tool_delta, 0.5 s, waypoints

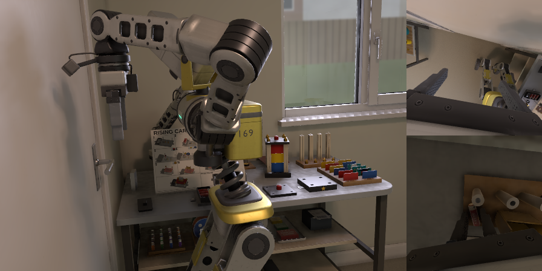R -243 509 1708, 0 100 0, 89 0 45, 26. L -183 114 712, 0 100 0, -16 0 99, 110. Base. Camera 1293, -1 19 98, 100 6 0

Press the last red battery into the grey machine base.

R500500483500500500474 L500500500 B500500500
